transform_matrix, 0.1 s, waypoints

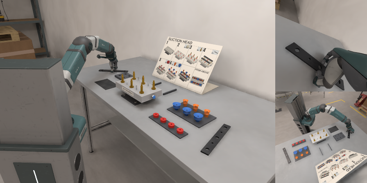R 800 -134 -3, 0 0 -100, 98 -20 0, 14, tips 18 26 107, 17 67 108, 6 44 65. Base. Camera -639 -385 511, 90 4 -43, 4 -100 -1
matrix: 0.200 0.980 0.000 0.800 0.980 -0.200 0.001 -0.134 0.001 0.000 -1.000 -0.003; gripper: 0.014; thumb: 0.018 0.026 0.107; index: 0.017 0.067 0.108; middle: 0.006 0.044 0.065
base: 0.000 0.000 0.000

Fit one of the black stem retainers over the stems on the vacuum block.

matrix: 0.186 0.983 0.004 0.800 0.983 -0.186 -0.004 -0.134 -0.003 0.005 -1.000 0.005; gripper: 0.000; thumb: 0.018 0.040 0.101; index: 0.019 0.053 0.101; middle: 0.006 0.043 0.064
base: 0.001 0.000 -0.001
